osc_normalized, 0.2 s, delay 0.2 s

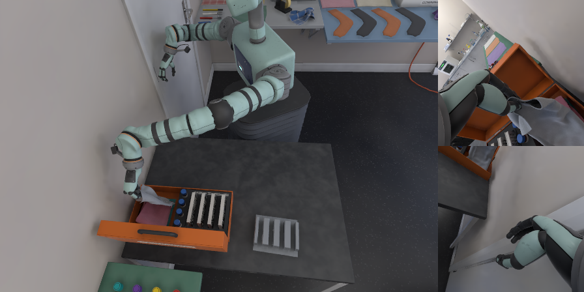R 427 -184 222, -1 0 -100, 89 46 0, 36, tips 13 15 104, 18 64 105, 3 64 105. L 682 406 236, 1 1 -100, -43 -90 -1, 0, tips 12 -30 105, 17 -40 105, 3 -37 105. Base. Camera 490 881 1010, -15 -58 -80, -93 35 -8

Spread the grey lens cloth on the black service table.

[0.000, 0.000, 0.000, 0.000, 0.000, 0.000, 0.11, 0.000, 0.000, 0.000, 0.000, 0.000, 0.000, 0.000, 0.000, 0.000, -0.061, -0.094, 0.097, 0.019, -0.001, -0.048, 1.00, 0.000, 0.000, 0.000, 0.000, 0.000, 0.000, 0.000, 0.000, 0.000, 0.000, 0.000, 0.000]
